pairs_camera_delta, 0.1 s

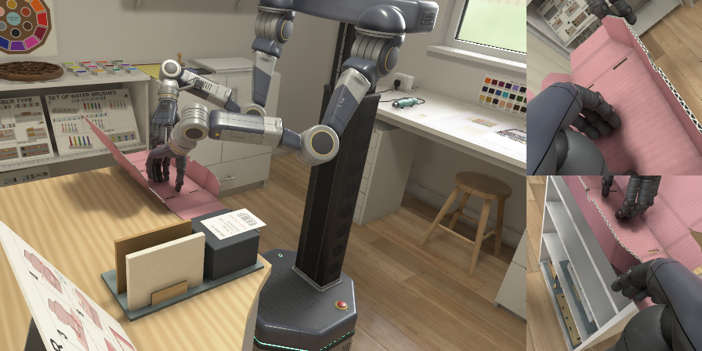R -282 -96 1389, 10 91 40, -15 41 -90, 81, tips 15 0 126, 21 95 126, 4 98 126, -13 100 122, -28 99 105. L -249 16 1182, -13 90 41, 66 39 -64, 49, tips 16 -13 125, 21 -77 125, 4 -78 125, -12 -79 122, -28 -80 109. Base. Camera 1389, 10 -90 -43

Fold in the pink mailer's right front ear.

R: position x=-11 y=+0 z=-27 rotation rx=-0.3 ry=+3.7 rz=+1.7 grip=-10 thumb thumb_x=+0 thumb_y=+3 thumb_z=+0 index index_x=+0 index_y=-2 index_z=+0 middle middle_x=+0 middle_y=-1 middle_z=+0 ring ring_x=+0 ring_y=+0 ring_z=+0 | L: position x=+0 y=+10 z=+4 rotation rx=+0.1 ry=+0.0 rz=+0.1 grip=-15 thumb thumb_x=-1 thumb_y=-7 thumb_z=+0 index index_x=+0 index_y=+2 index_z=+0 middle middle_x=+0 middle_y=+2 middle_z=+0 ring ring_x=+0 ring_y=+0 ring_z=+0 little little_x=+0 little_y=+0 little_z=+0 | base forward=+0 left=+0 turn_left=+0.0
